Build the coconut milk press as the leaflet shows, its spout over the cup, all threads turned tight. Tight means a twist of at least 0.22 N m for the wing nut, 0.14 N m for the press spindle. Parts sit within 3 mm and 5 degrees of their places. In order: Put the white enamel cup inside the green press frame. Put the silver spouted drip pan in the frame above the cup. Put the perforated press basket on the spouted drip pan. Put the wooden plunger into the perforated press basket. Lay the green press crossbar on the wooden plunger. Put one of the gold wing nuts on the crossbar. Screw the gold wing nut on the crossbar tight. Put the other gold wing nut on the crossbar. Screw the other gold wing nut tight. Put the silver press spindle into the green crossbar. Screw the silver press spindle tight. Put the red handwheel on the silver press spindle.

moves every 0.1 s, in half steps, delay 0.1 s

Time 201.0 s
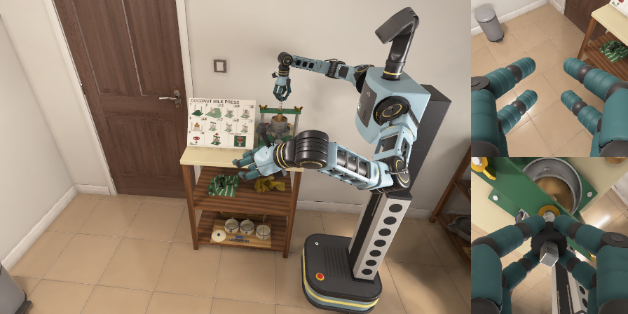C534 R563651626500600500592500539007t519489630i519512630m481513630r481486630e637613634 L501608398438556555567500575025t519520631i519479631m481479631r481520631e597613393

R501500499500640500500
R500500500500640500500
R500498500501640501500t499507498m500487495r500512495
R500498500501640501500t499507497i500487494m500486493r500513494
R500498500501640501500t499508497i500486494m500485493r500514494
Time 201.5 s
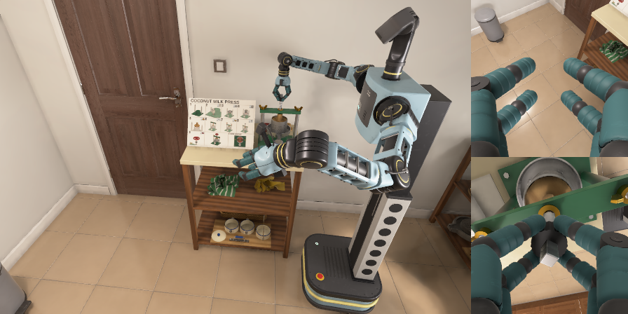C534 R563651626500600500582500443006t519489630i519512630m481513630r481487630e637614633 L501608398438556555567500575025t519520631i519479631m481479631r481520631e597613393

R501500501500640500500t499507497i500487494m500486494
R501498501500642500500r500513495
R501498501500642500500
R501498501500642500500
R501498501501640501500i500488495m500487495r500512495
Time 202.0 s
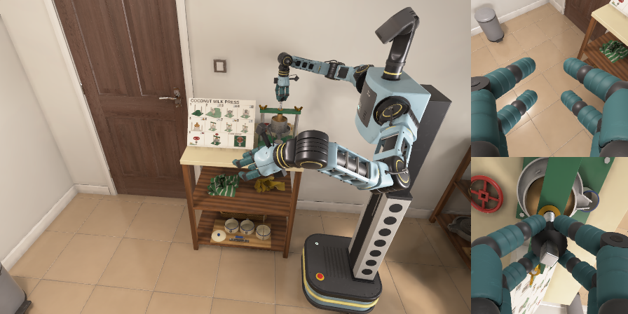C534 R563651626500600500495500400006t519489630i519512630m481513630r481487630e637615633 L501608398438556555567500575025t519520631i519479631m481479631r481520631e597613393

R501498501501640501500
R501498501500630500500t499505498i500490496m500489496r500510496
R501498501500610500500t499498500i500499499m500498499r500502499
R501498501500580500500t499490501i500508500m500507500r500493500
Rt499488501i500512501m500511501r500490501
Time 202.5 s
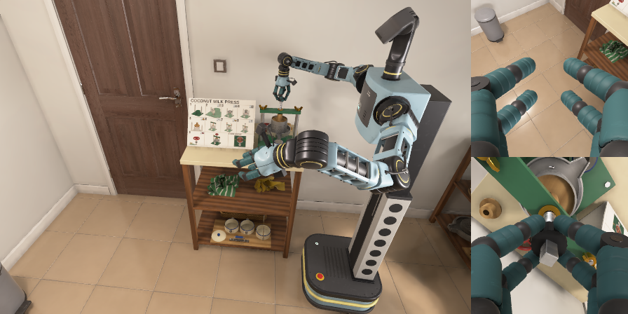C534 R563651625500600500418500443009t519487630i519512630m481513630r481486630e637616633 L501608398438556555567500575025t519520631i519479631m481479631r481520631e597613393

R503498503500520500500t500489501i500513501m500511501r500490501
Ri500508501m500507501
Rt500499500i500503500m500503500r500497500
R503500500
R503500500499496501500
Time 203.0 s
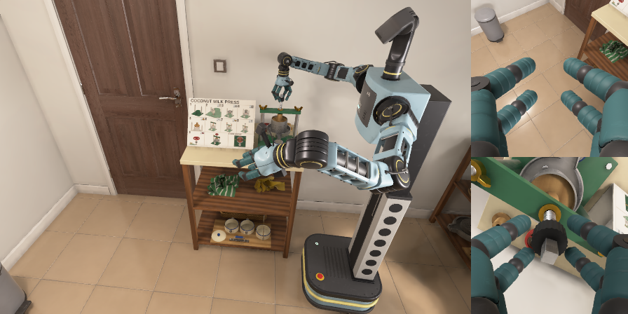C534 R563651626500600500411501455032t519476631i519524631m481524631r481476631e637616633 L501608398438556555567500575025t519520631i519479631m481479631r481520631e597613393

R503500500499474501500
R503500500499448501500
R503500500500412503500
R503500500501386501500
R503500500501368501500
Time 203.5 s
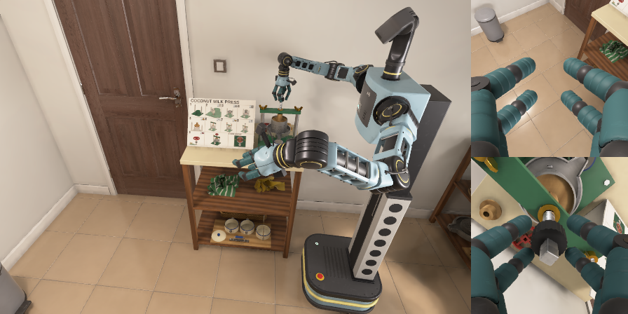C534 R563651626499600500437499422031t518476631i519524631m481524631r481476631e637615633 L501608398438556555567500575025t519520631i519479631m481479631r481520631e597613393

R501500501500362500500
R501500501500360500500
R501500501500360500500
R503500500501358501500
R504500501501358501500
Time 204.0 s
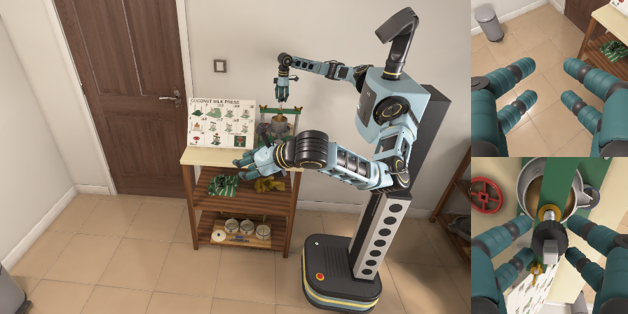C534 R563651626500600500532500405031t518476631i519524631m481524631r481476631e637614633 L501608398438556555567500575025t519520631i519479631m481479631r481520631e597613393

R504500501501358501500
R503498500501360501500
R503498500501360501500
R503498500500360500500
R503500500500358500500
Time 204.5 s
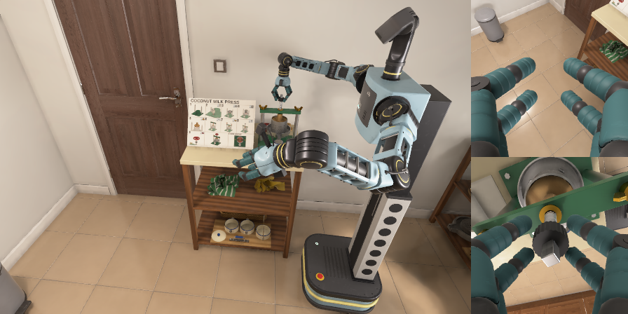C534 R563651626499600500597501477031t518476631i519524631m481524631r481476631e638614633 L501608398438556555567500575025t519520631i519479631m481479631r481520631e597613393

R503500500501358501500
R503500500501358501500
R503498500501360501500
R503498500500360500500
R503500500500360500500
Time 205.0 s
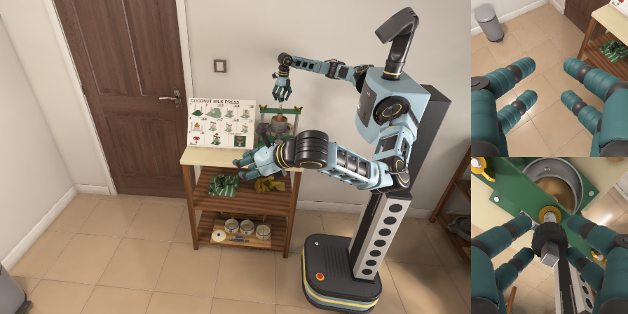C534 R563651626500600500571500571031t518476631i519524631m481524631r481476631e638613633 L501608398438556555567500575025t519520631i519479631m481479631r481520631e597613393

R503500500500358500500
R501500501501358501500
R503498503501358501500
R504498501500360500500
R503498500500360500500t500504499i500494499m500493498r500506499
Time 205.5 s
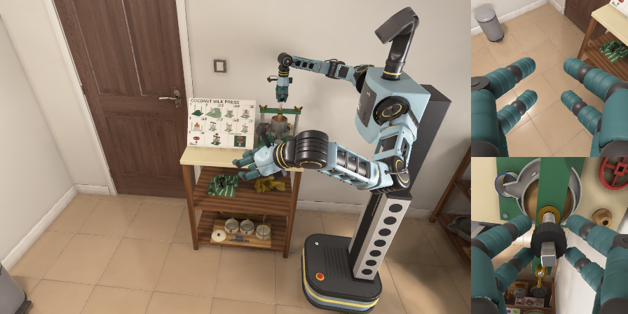C534 R563651626500600500477500597031t518476631i519524631m481524631r481476631e638613634 L501608398438556555567500575025t519520631i519479631m481479631r481520631e597613393

R503500500500360500500t500503500i500497500m500497500r500503500
R501500501499360501500t500505499i500492498m500491498r500508498
R503500500500362500500t500499501i500501501m500501501r500499501
R503500500500378500500t500504499i500493498m500494498r500507498
R503500500500402500500t500503501i500498501m500498501r500502501
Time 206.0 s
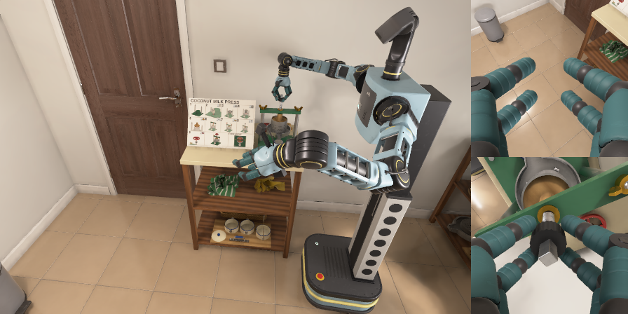C534 R563651626500600500406500535023t518480631i519519630m481518630r481481630e638612634 L501608398438556555567500575025t519520631i519479631m481479631r481520631e597613393

R503500500500438500500i500497501m500497501r500503501
Rt500503500i500498501m500498501r500502501
Rt500505500i500497501m500497501r500503501
Rt500503500i500498500m500499500r500502500
R501498501t500508497i500489495m500488495r500512495
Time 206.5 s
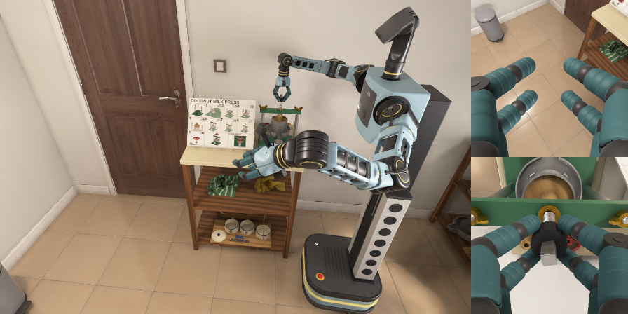C534 R563651626500600500400500508013t519485631i519515631m481515631r481485631e638612634 L501608398438556555567500575025t519520631i519479631m481479631r481520631e597613393

Rt500514493i500478489m500476488r500523489
Rt500516492i500475487m500474486r500525487
Rt500511495i500482491m500482491r500518491
Rt499508497i500487494m500487494r500514493
Rt499507497i500489495m500489495r500513494
Rr500512494
Rt499507497i500489495m500489495
hold
hold
R504496501
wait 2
R504494501500524500500t499509496i500485493m500485493r500516493
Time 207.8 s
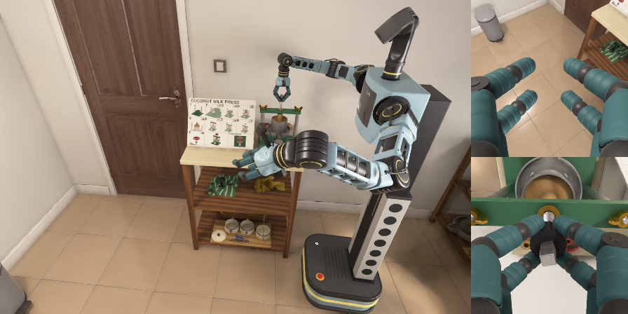C534 R563652626500600500400500508007t519488629i519511629m481510629r481488630e638612634 L500608398438556555567500575025t519520631i519479631m481479631r481520631e597613393

R504492501500552500500t499511495i500483491m500483491r500519491
R504492501500588500500i500482491m500482491
R504494501500614500500
R504494501500632500500
R504494501500640500500
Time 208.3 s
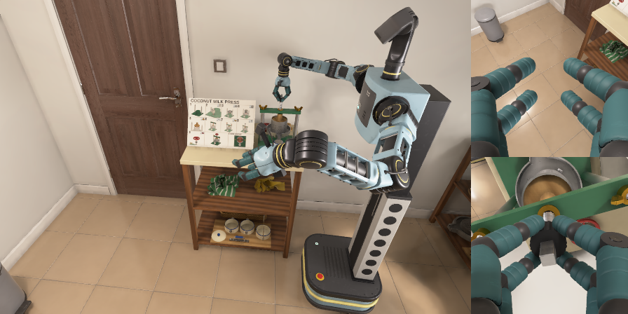C534 R563652626500600500417500555006t519488629i519510629m481510629r481488630e638613634 L500608398438556555567500575025t519520631i519479631m481479631r481520631e597613392

R504494501500642500500e497496500
R503494500501640501500
R503494500501640501500
R503494500500640500500i500484491m500484491r500518491
R503494500499640501500
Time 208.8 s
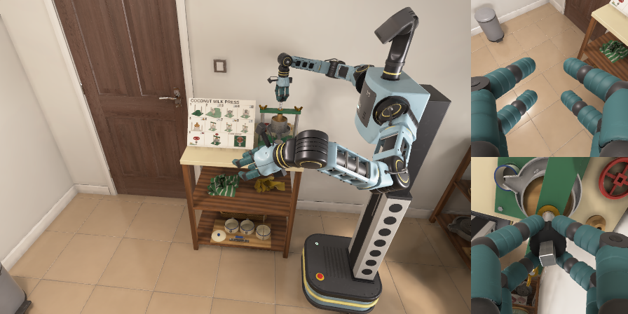C534 R563652626500600500502500600006t519488629i519510629m481510629r481488630e638612634 L501608398438556555567500575025t519520631i519479631m481479631r481520631e597613392

R501494501500640500500
R501494501500640500500
R501494501500640500500
R501494501501640501500
R501494501501640501500
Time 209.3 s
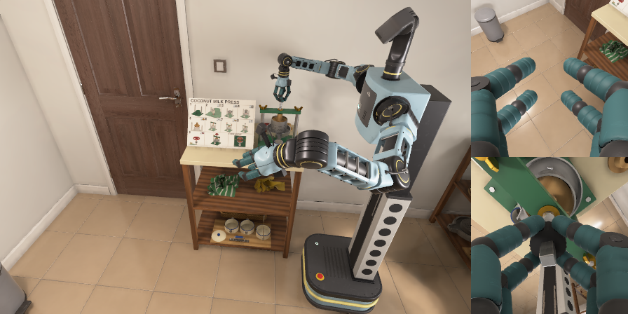C534 R563652626500600500586500552005t519488629i519510629m481510629r481488630e638613634 L501608398438556555567500575025t519520631i519479631m481479631r481520631e597613393

R500494503500642500500
R500494503500642500500
R500494503500640500500
R500494503500640500500
R501494504500640500500
